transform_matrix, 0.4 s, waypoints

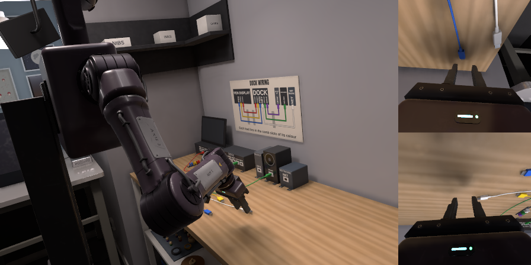R 421 -157 86, 44 5 -90, -11 99 0, 34. L 399 702 63, 3 48 -88, -100 6 0, 34. Base. Camera -85 -836 554, 48 85 -22, 84 -52 -15
right matrix: -0.892 -0.114 0.437 0.421 -0.104 0.993 0.047 -0.157 -0.440 -0.003 -0.898 0.086; gripper: 0.034
left matrix: -0.052 -0.998 0.028 0.399 -0.876 0.059 0.478 0.702 -0.479 0.000 -0.878 0.063; gripper: 0.034
base: 0.000 0.000 0.000

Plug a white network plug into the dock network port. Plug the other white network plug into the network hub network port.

right matrix: -0.837 0.325 0.439 0.444 0.289 0.946 -0.150 -0.130 -0.464 0.002 -0.886 0.079
left matrix: 0.067 -0.997 -0.040 0.380 -0.871 -0.078 0.486 0.686 -0.487 0.002 -0.873 0.062
